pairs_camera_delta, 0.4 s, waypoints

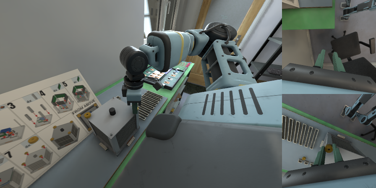R -25 63 412, -1 79 62, 2 62 -79, 24. L -395 323 -98, 0 79 62, 65 47 -59, 26. Base. Head -55 38. Camera 1277, 0 -79 -62

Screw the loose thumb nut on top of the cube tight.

R: position x=+3 y=+0 z=+1 rotation rx=-0.5 ry=+44.7 rz=+34.4 grip=-23 | L: position x=+1 y=-1 z=+0 rotation rx=+0.0 ry=+0.0 rz=+0.1 | base forward=+0 left=+0 turn_left=+0.0
